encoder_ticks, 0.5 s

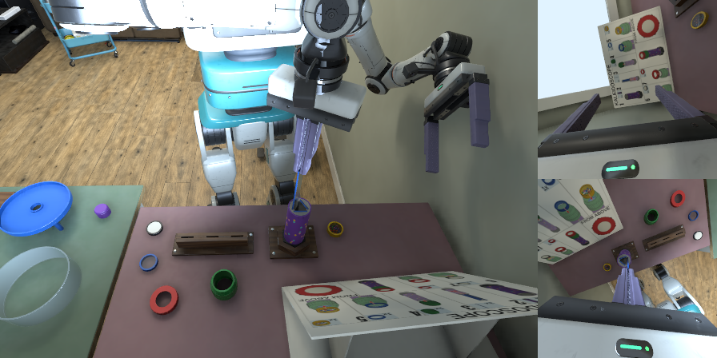R joints 110 8 -96 77 -71 92 110, 471 8 1025, 0 0 -100, -66 -75 0, 2. L joints -1 37 24 130 -116 68 -97, 505 307 1020, 84 -38 -39, -38 11 -92, 128. Torso joints 341. Base. Camera 786 -145 1386, -62 18 -76, 24 97 3
3295,2138,961,2925,1243,3091,3302,2,2039,2471,2320,3530,723,2820,946,128,341,0,0,2048

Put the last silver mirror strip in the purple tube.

3205,2145,902,2968,1170,2995,3323,0,2039,2471,2321,3530,723,2820,946,128,341,0,0,2048
